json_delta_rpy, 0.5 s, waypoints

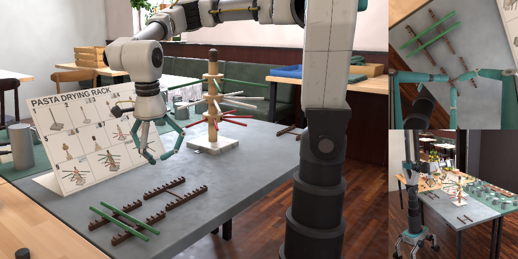R 411 33 106, -3 -8 -100, 9 -99 8, 25, tips 0 -18 168, 17 10 167, -16 10 168. Base. Camera 81 817 470, 26 -92 -29, -96 -27 -1

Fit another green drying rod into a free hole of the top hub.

{"arm": {"position": {"x": 48.6, "y": 129.2, "z": -91.9}, "rotation": {"roll": -2.4, "pitch": -2.5, "yaw": -29.1}, "thumb": {"thumb_x": 0.0, "thumb_y": -0.2, "thumb_z": 0.1}, "index": {"index_x": -0.1, "index_y": -0.1, "index_z": 0.1}, "middle": {"middle_x": -0.2, "middle_y": -0.7, "middle_z": 0.0}}}
